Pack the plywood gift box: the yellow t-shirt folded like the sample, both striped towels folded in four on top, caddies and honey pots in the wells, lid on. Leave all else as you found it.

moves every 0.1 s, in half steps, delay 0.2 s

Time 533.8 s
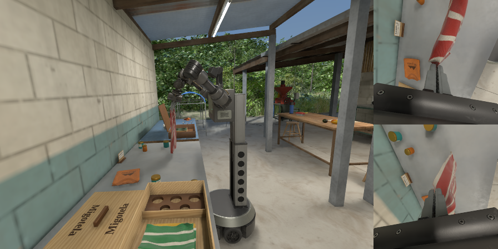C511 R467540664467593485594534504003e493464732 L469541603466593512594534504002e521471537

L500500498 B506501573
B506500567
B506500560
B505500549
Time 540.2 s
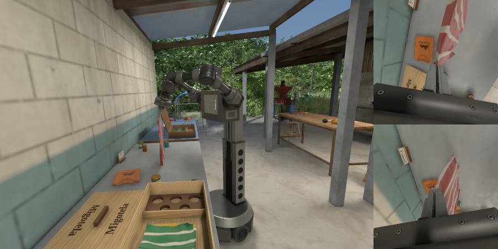C511 R443546627464592483593537506003e466468697 L448546560462592512592538507002e534481533

R504546504 L502546498498498500500
R510550503500498500500 L508550499
R518546504 L516548500
R526542504e495512487 L528542501
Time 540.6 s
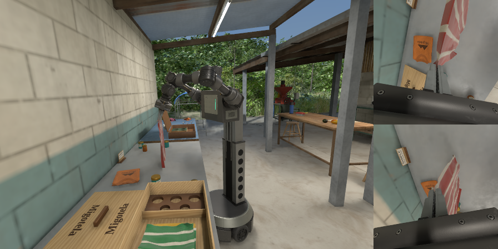C511 R444553627464592483593537507003e463472696 L448554560462592511592538507002e533485531

R536536505 L536538501
R542532504 L542532502500500498500
R546530504500500496500 L546530500500500496500e518506480
R548528505501500494500 L548528503501500492500
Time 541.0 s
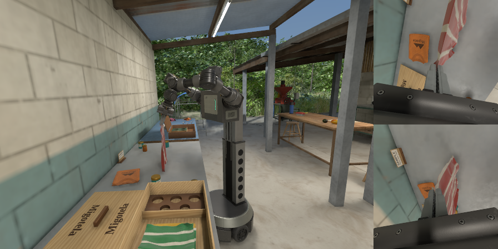C511 R449561628464592483592538507003e463474694 L453562561462592511592538507002e535489526

R548526505501500492500 L550524503501500492500
R550524505503500492500 L552524503501500490500
R552524505503500490500 L552524503501500492500
R550526505501500492500 L550528503501502492500
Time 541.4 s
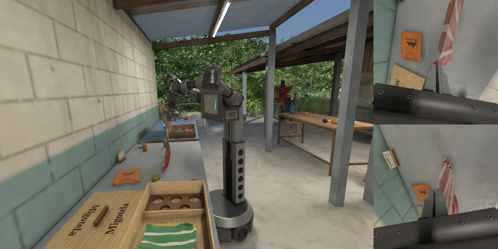C511 R458567628468593483594534507003e462476691 L463567561466593511594534507002e539490522

R546530504501500492500 L546530502501500494500
R544534504501500494500 L544534502499500494500
R544536504501500494500 L544536502499500492500
R544536504501500494500 L544536502
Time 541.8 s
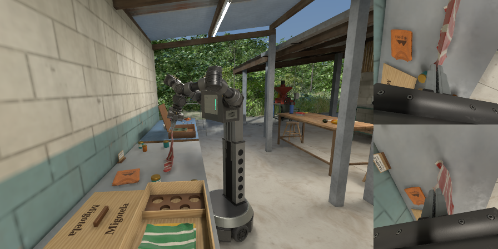C511 R466571629472595484595530508003e462477688 L471572562469594512595530507002e541492519

R544536504501500494500e501514472 L544536502501500494500e509510489
R544536504501500494500 L544536502501500494500
R542536504501500494500 L542536502501500492500
R542536504501500494500 L542536502501500492500
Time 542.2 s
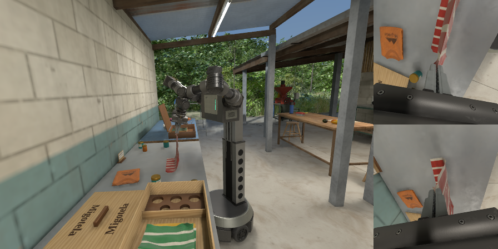C511 R476579630476596484596526508003e461481681 L480580562474596512596526507002e544495516

R542536504501500494500 L542536502
R542538504501500494500 L542536502501500494500
R542538504501500492500 L542536502501500494500
R542538504501500492500 L542538502499500492500
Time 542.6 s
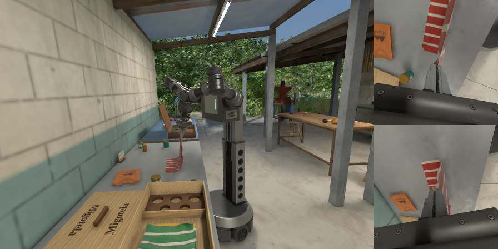C511 R484586630479597484597522508003e461486675 L488587563477597512597522508002e545499514

R542536504 L542538504499500494500
R542536506501500494500 L542538504501500494500
R542538506501500494500 L544538502501500494500
R542538504501500492500 L544538502501500492500
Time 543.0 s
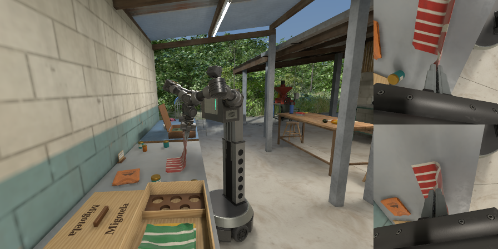C511 R492594631483597484598518508003e462492668 L496594564482598512598518508002e546503512

R542538504501500494500 L540538502501500492500e500516496
R540538504501500494500 L540538504501500492500
R540536504501500494500e511532465 L540536502499500494500
R536532503503500494500e509528471 L536532501499502494500
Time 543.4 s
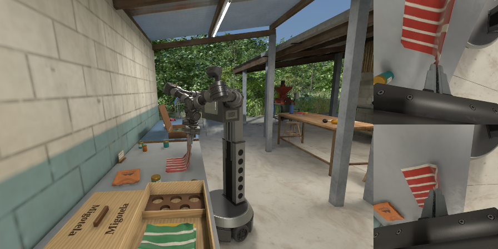C511 R500601631488598485599514508003e463500661 L505601564486598513599513508002e547507510

R530528503501500494500e508526477 L530528501
R522520502e501522486 L522520502500500496500
R516514503500500496500e503516490 L516514502
R508506503
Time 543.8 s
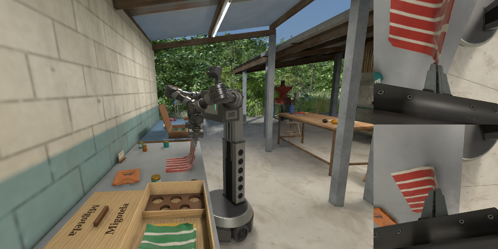C511 R506607632491598485599510508003e464504657 L510607564489599513599510507002e547510510

hold
hold
L500500500
hold
hold
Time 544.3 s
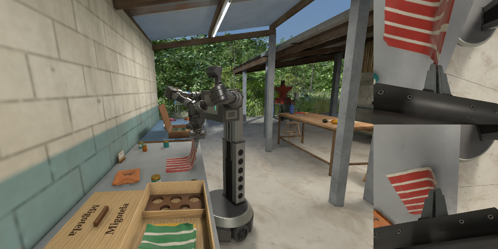C511 R508608632492599485599509508003e465506655 L512609565490599513599509507002e547512509

R500500502
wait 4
R490504499 L492502499
R480506498500500502500 L480506498500500502500
R464512497500502504500 L466510497500500504500
R454514496499502506500 L454514496499500506500
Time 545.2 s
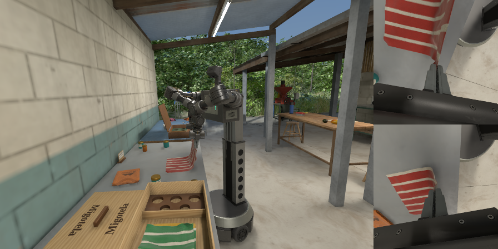C511 R506609632492599485599509508003e463507657 L511609565490599513599509507002e546512510

R448516493499500506500 L450516497499500506500
R448518493499500506500 L448516497499502506500
R450520495499500508500 L450518497499502508500
R452520495499500510500 L452520497499500510500
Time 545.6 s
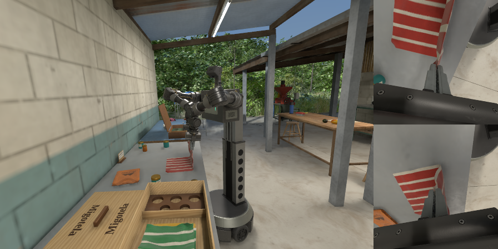C511 R497612631488598485599513507003e460510662 L502612564486598513599513507002e543515511

R450522495499500512500 L452522497499500510500
R450524495499500512500 L450524495499500512500
R452524497499500510500 L450524495499500512500
R452524497499500510500 L452524495499500512500e485522509
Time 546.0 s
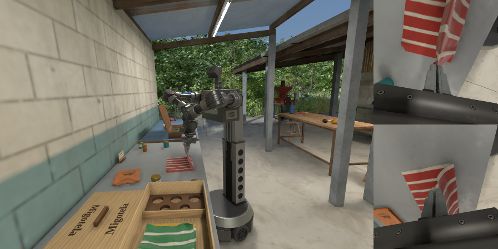C511 R487617630482597485598520507003e457513665 L492616563480597512598519507002e540520513

R452526497499500512500 L452524497499500512500e483518510
R454528498499500512500 L454528498499500512500
R456530498499500512500 L456532496501500512500
R458530496499500510500e498520502 L458532496501500510500
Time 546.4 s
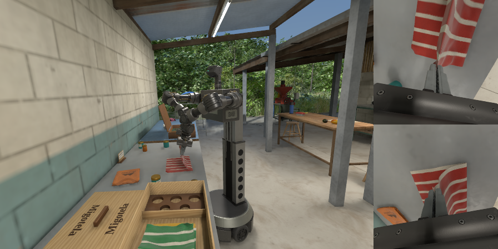C511 R478622629475595484596527507003e456518667 L483622563473596512596527506002e537524515

R458532496499500512500 L458532498499500512500
R458532496499500512500 L458532498499500512500
R460534498499500512500e493544511 L460532498499500512500
R460534498499500510500e490552523 L460534496499500512500
